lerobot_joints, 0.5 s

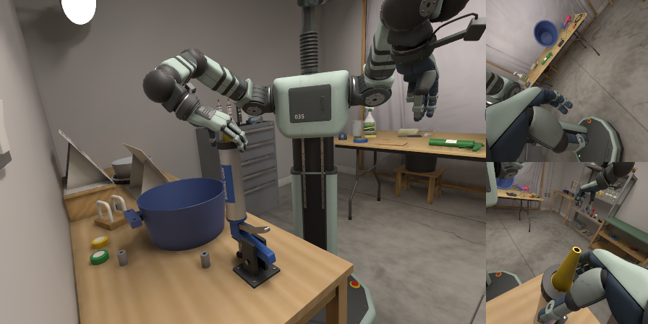R joints 127 31 28 72 -10 -81 -58, 493 -186 337, -50 9 -86, 19 98 0, 79, tips 12 -7 104, 18 84 106, 3 85 106, -11 86 102. L joints 133 3 1 63 -56 -114 -150, 488 224 377, -1 -1 -100, 87 -49 0, 46, tips 13 -10 104, 20 -69 105, 5 -68 105, -8 -34 56. Torso joints 762. Base. Camera 1052 32 433, -92 -30 -24, -29 95 -10
{"right_j1.pos": 126.8, "right_j2.pos": 31.4, "right_j3.pos": 27.8, "right_j4.pos": 72.3, "right_j5.pos": -10.1, "right_j6.pos": -80.8, "right_j7.pos": -57.8, "right_grip.pos": 98, "right_thumb_x.pos": 12.4, "right_thumb_y.pos": -6.6, "right_thumb_z.pos": 104.4, "right_index_x.pos": 17.6, "right_index_y.pos": 84.2, "right_index_z.pos": 105.8, "right_middle_x.pos": 3.4, "right_middle_y.pos": 85.2, "right_middle_z.pos": 105.5, "right_ring_x.pos": -11.0, "right_ring_y.pos": 85.6, "right_ring_z.pos": 102.1, "left_j1.pos": 133.0, "left_j2.pos": 2.6, "left_j3.pos": 1.3, "left_j4.pos": 62.8, "left_j5.pos": -56.2, "left_j6.pos": -113.9, "left_j7.pos": -150.3, "left_grip.pos": 57, "left_thumb_x.pos": 12.5, "left_thumb_y.pos": -9.6, "left_thumb_z.pos": 104.2, "left_index_x.pos": 19.9, "left_index_y.pos": -68.6, "left_index_z.pos": 105.3, "left_middle_x.pos": 5.3, "left_middle_y.pos": -68.4, "left_middle_z.pos": 104.8, "left_ring_x.pos": -8.1, "left_ring_y.pos": -33.8, "left_ring_z.pos": 55.5, "t1.pos": 761.6, "forward.pos": 0.0, "left.pos": 0.0, "turn_left.pos": 0.0}

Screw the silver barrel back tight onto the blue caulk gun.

{"right_j1.pos": 126.7, "right_j2.pos": 31.3, "right_j3.pos": 27.9, "right_j4.pos": 72.1, "right_j5.pos": -10.2, "right_j6.pos": -81.0, "right_j7.pos": -57.9, "right_grip.pos": 85, "right_thumb_x.pos": 12.4, "right_thumb_y.pos": -1.3, "right_thumb_z.pos": 104.5, "right_index_x.pos": 17.6, "right_index_y.pos": 83.2, "right_index_z.pos": 105.8, "right_middle_x.pos": 3.4, "right_middle_y.pos": 80.3, "right_middle_z.pos": 105.5, "right_ring_x.pos": -10.9, "right_ring_y.pos": 79.1, "right_ring_z.pos": 102.0, "left_j1.pos": 132.9, "left_j2.pos": 2.6, "left_j3.pos": 1.3, "left_j4.pos": 62.7, "left_j5.pos": -56.1, "left_j6.pos": -114.0, "left_j7.pos": -150.3, "left_grip.pos": 58, "left_thumb_x.pos": 12.4, "left_thumb_y.pos": -9.7, "left_thumb_z.pos": 104.2, "left_index_x.pos": 19.9, "left_index_y.pos": -68.8, "left_index_z.pos": 105.3, "left_middle_x.pos": 5.3, "left_middle_y.pos": -68.5, "left_middle_z.pos": 104.8, "left_ring_x.pos": -8.2, "left_ring_y.pos": -33.9, "left_ring_z.pos": 54.8, "t1.pos": 761.6, "forward.pos": -0.1, "left.pos": 0.0, "turn_left.pos": 0.0}
